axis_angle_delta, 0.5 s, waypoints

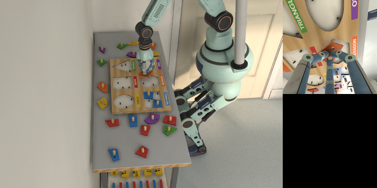R 378 144 821, -4 5 -100, -71 70 7, 9, tips 0 -13 146, 11 6 147, -10 6 147. Base. Camera 568 1567 1952, -9 -74 -67, -99 11 1

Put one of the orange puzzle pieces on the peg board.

position: -0.6 0.2 -1.6; rotation: -0.07 0.08 0.99 3.3; gripper: 0.0; thumb: 0.0 0.5 -0.2; index: -0.7 -0.4 -0.4; middle: 0.7 -0.4 -0.4
base: 0.0 0.0 0.0
